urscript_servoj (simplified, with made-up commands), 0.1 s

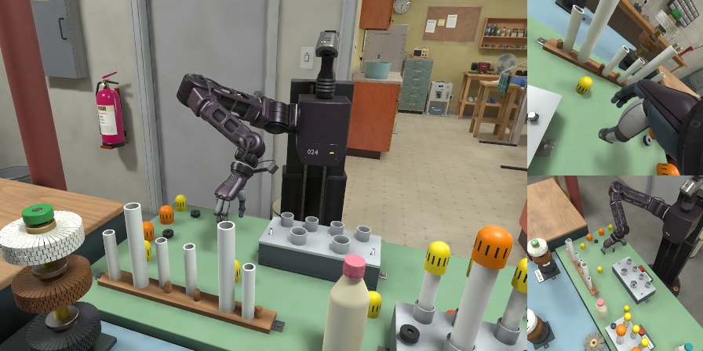R joints 129 54 -142 127 57 -70 114, 465 -254 998, 3 3 -100, 82 -57 0, 49, tips 13 9 105, 20 70 105, 5 70 105, -8 34 55, -18 33 50. Torso joints 676. Base. Camera 1281 -122 1451, -93 -6 -37, -8 100 3
servoj([2.2525, 0.9482, -2.4803, 2.2218, 0.9975, -1.2258, 1.9818])
rq_move(100)
set_thumb([0.013, 0.009, 0.105])
set_index([0.020, 0.070, 0.105])
set_middle([0.005, 0.070, 0.105])
set_ring([-0.008, 0.034, 0.055])
set_little([-0.018, 0.033, 0.050])
set_torso([0.676])
set_base([0.000, 0.000, 0.0000])

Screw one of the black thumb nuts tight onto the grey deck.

servoj([2.2306, 1.2992, -2.4361, 2.2777, 0.8788, -1.2063, 1.6012])
set_thumb([0.013, 0.008, 0.105])
set_little([-0.018, 0.033, 0.049])
